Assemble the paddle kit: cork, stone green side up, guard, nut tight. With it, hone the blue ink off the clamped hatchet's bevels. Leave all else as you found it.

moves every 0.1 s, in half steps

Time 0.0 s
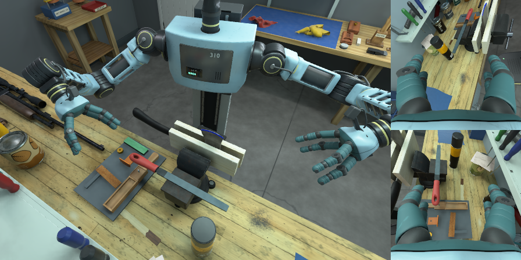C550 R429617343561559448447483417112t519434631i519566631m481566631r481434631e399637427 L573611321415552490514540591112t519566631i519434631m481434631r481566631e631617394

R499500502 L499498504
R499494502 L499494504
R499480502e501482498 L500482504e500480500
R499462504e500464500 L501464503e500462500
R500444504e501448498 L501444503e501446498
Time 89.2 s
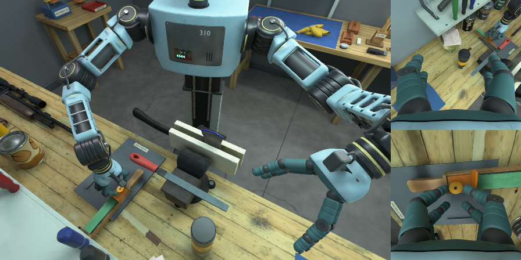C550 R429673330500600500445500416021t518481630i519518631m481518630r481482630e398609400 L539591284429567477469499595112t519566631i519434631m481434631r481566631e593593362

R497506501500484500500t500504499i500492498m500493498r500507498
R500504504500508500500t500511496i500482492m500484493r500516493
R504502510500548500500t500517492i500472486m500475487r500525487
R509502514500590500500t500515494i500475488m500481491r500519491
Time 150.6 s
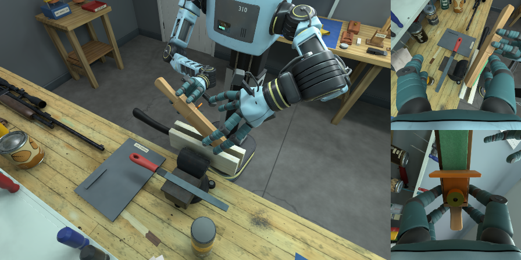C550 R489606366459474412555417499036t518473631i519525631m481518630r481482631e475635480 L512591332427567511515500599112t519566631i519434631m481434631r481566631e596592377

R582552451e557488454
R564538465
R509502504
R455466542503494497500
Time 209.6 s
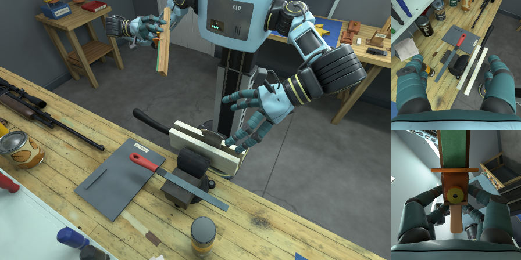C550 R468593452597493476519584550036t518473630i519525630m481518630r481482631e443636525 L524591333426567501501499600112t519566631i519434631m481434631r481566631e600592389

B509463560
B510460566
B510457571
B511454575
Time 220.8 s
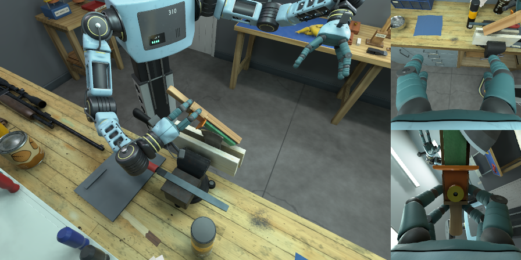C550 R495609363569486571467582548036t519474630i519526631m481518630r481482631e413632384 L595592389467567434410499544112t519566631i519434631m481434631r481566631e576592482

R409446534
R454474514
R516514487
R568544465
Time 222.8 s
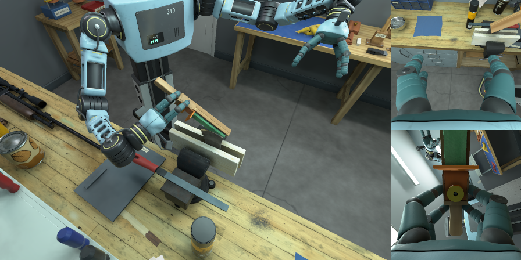C550 R489606365569486571468582547036t519474630i519526631m481518630r481482631e406633386 L593591390467567433410500544112t519566631i519434631m481434631r481566631e576592482

R582552457
R533522481
R470484510
R419454530e430520524
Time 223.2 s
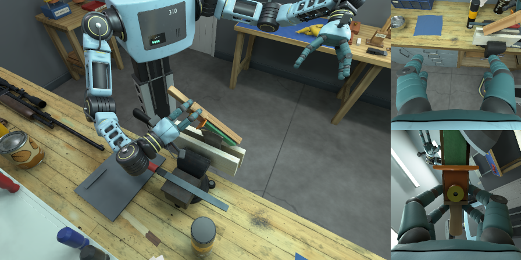C550 R495609363569486571467582548036t519474630i519526631m481518630r481482631e413631384 L595592389467567434410499544112t519566631i519434631m481434631r481566631e576592482

R406446536
R454476514
R519514486
R569546463
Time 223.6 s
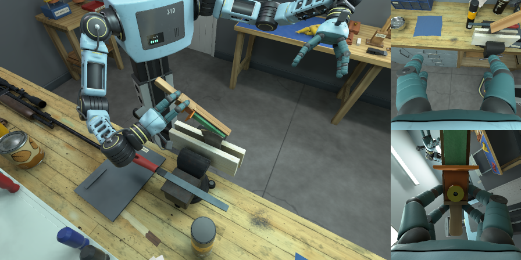C550 R489606365569486571468582547036t519474630i519526631m481518630r481482631e406633386 L593591390467567433410500544112t519566631i519434631m481434631r481566631e576592482

R582552457
R533522481
R471484508
R419454530
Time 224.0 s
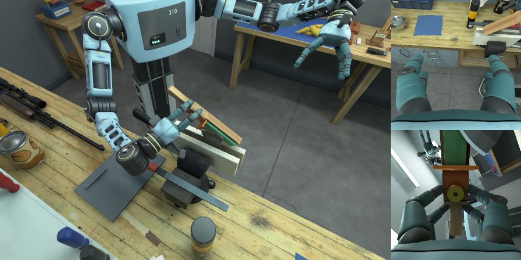C550 R495609363569486571467582548036t519474630i519526631m481518630r481482631e413632384 L595592389467567434410499544112t519566631i519434631m481434631r481566631e576592482

R406446536
R454476514
R517514485
R569544463
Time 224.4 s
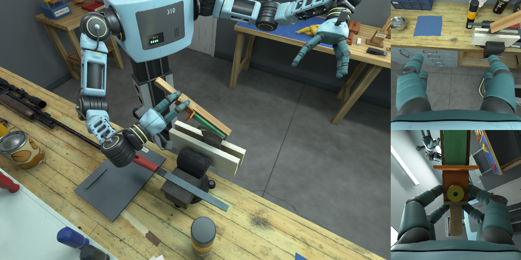C550 R489606365569486571468582547036t519474630i519526631m481518630r481482631e406633386 L593591390467567433410500544112t519566631i519434631m481434631r481566631e576592482

R581552459
R533522481
R471486508
R419454530e433518523
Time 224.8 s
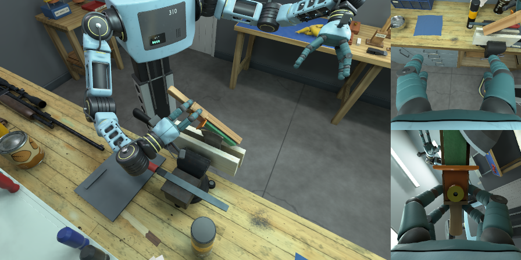C550 R495609363569486571467582548036t519474630i519526631m481518630r481482631e413631384 L595592389467567434410499544112t519566631i519434631m481434631r481566631e576592482

R408446536498502499500
R460474520502496494500
R520510497503490493500
R546524486
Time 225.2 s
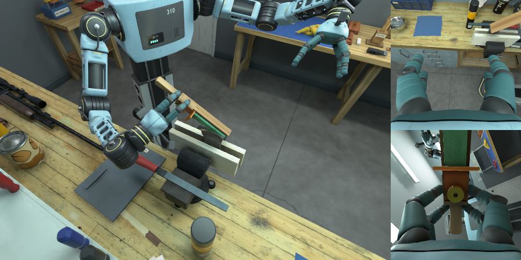C550 R489606366566483574468582548036t519474630i519526631m481518630r481482631e408633386 L593591389467567433410500544112t519566631i519434631m481434631r481566631e576592482

R537518489501494496500
hold
hold
R493496508498502499500
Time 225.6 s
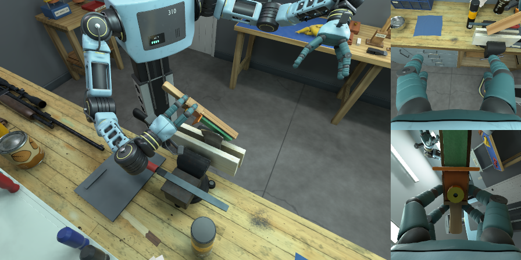C550 R493608365564482575468582547036t519474630i519526631m481518630r481482631e413632385 L594591389467567433410499544112t519566631i519434631m481434631r481566631e576592482

hold
hold
R500498500t499529487i501455472m501459472r501541473
hold
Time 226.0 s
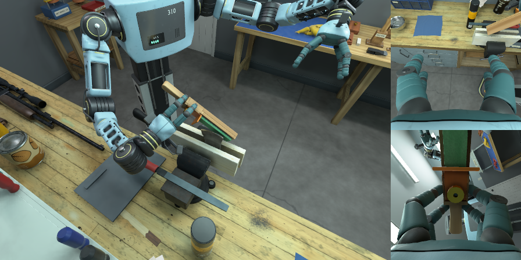C550 R493608365565483574468582548035t519474630i519526631m481518630r481482631e412632385 L594592389467567434410499544112t519566631i519434631m481434631r481566631e576592482

hold
R499496504
R499496504
hold
hold
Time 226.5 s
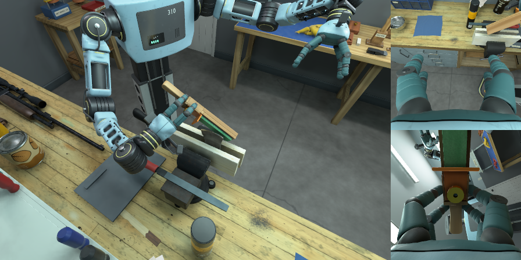C550 R493608365565483574468582547035t519474630i519525631m481518630r481482631e413632385 L594591389467567433410499544112t519566631i519434631m481434631r481566631e576592482

R524518484495508502500
R542532470491516505500
R514514482491516505500
R465482507
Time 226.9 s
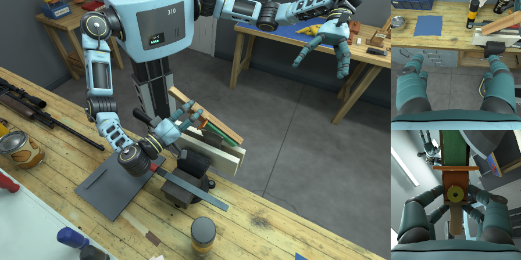C550 R498611362569486571468583547036t518474630i519526631m481518630r481482631e415631384 L594591389467567433410499544112t519566631i519434631m481434631r481566631e576592482

R420454528
R409448533497504501500
R454476512t500529488i501455472m501459472r501541474
R517514485
